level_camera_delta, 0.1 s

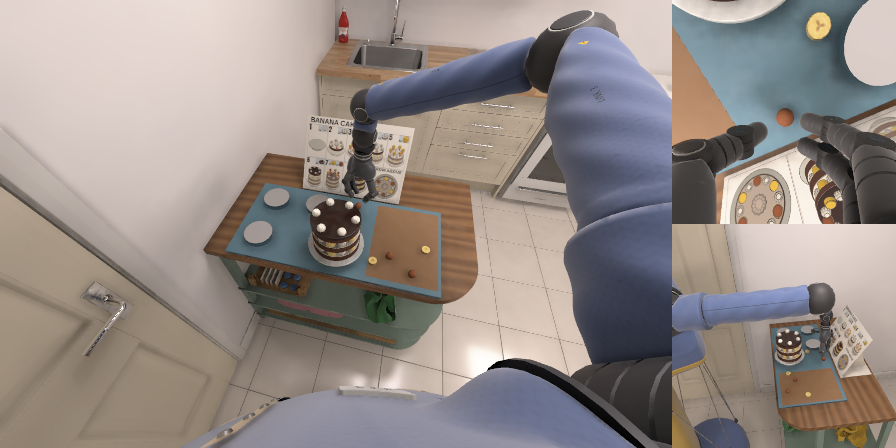R 89 728 725, 1 100 0, -73 1 69, 34, tips 0 -30 175, 15 26 177, -15 26 177. Base. Head -8 51. Camera 1633, 0 78 62, 100 0 0

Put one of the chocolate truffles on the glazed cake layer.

R500513502501500500507t500497501i500504501m500505501 B500500500
